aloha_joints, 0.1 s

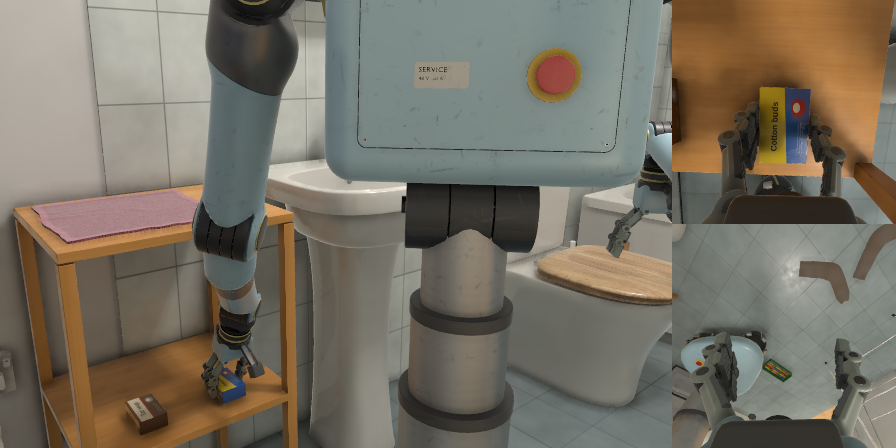R joints 24 24 84 23 -105 -2, 486 -406 723, 0 0 -100, 0 -100 0, 104. L joints 13 14 41 -4 -35 48, 400 444 425, 25 27 -93, 71 -70 -1, 53. Torso joints 381. Camera -648 70 1075, 96 12 -26, 13 -99 0
[0.224, 0.237, 0.717, -0.064, -0.610, 0.831, 0.51, 0.416, 0.420, 1.472, 0.407, -1.829, -0.042, 1.00, 0.381]

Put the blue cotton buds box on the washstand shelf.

[0.243, 0.233, 0.673, -0.072, -0.584, 0.834, 0.46, 0.415, 0.420, 1.472, 0.407, -1.828, -0.042, 1.00, 0.381]
